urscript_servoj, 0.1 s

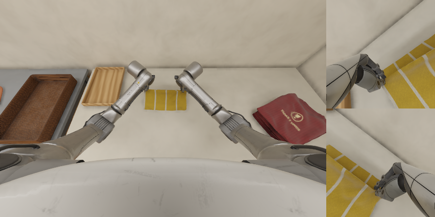R joints 30 18 -35 91 17 -86 43, 648 -142 84, -24 1 -97, 97 -2 -24, 0, tips 17 41 135, 27 51 135, 5 53 136, -11 51 131. L joints 31 13 -31 87 14 -86 37, 655 122 82, -25 0 -97, -97 3 25, 0, tips 18 -48 133, 26 -59 136, 6 -58 135, -11 -53 132. Torso joints 859. Base. Head 0 60. Camera 122 0 740, 49 0 -87, 0 -100 0
servoj([0.5293, 0.3158, -0.6074, 1.5798, 0.2923, -1.5009, 0.7528]) # right
rq_move(255) # right
set_thumb([0.017, 0.041, 0.135]) # right
set_index([0.027, 0.051, 0.135]) # right
set_middle([0.005, 0.053, 0.136]) # right
set_ring([-0.011, 0.051, 0.131]) # right
servoj([0.5374, 0.2273, -0.5473, 1.5163, 0.2456, -1.5013, 0.6511]) # left
rq_move(255) # left
set_thumb([0.018, -0.048, 0.133]) # left
set_index([0.026, -0.059, 0.136]) # left
set_middle([0.006, -0.058, 0.135]) # left
set_ring([-0.011, -0.053, 0.132]) # left
set_torso([0.859])
set_base([0.000, 0.000, 0.0000])
set_head([0.0010, 1.0522])

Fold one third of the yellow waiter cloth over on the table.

servoj([0.5687, 0.3013, -0.6062, 1.4836, 0.3214, -1.4684, 0.7319]) # right
set_thumb([0.020, 0.065, 0.125]) # right
set_index([0.022, 0.041, 0.130]) # right
set_middle([0.005, 0.045, 0.132]) # right
servoj([0.5828, 0.2140, -0.5469, 1.4107, 0.2716, -1.4652, 0.6351]) # left
set_thumb([0.019, -0.063, 0.126]) # left
set_index([0.023, -0.047, 0.130]) # left
set_middle([0.006, -0.052, 0.132]) # left
set_head([-0.0002, 1.0519])
